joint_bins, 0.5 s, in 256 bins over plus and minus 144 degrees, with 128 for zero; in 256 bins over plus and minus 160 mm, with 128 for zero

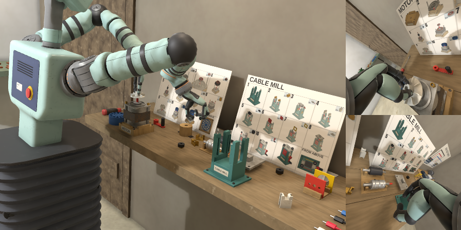R joints 115 87 -116 131 -146 98 -88, 432 -343 153, 0 0 -100, 60 -80 0, 9, tips 14 24 91, 14 55 92, 5 36 62. L joints 127 23 -103 98 -116 116 -65, 423 8 183, -1 1 -100, -46 -89 -1, 12, tips 13 -25 104, 18 -49 105, 4 -51 106. Torso joints 252. Base. Camera -532 -1280 612, 64 70 -32, 75 -66 6

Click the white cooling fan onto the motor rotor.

128 128 128 128 128 128 128 29 128 128 128 128 128 128 128 128 128 127 127 128 127 127 128 128 0 128 128 128 128 128 128 128 128 128 129 128 128 128
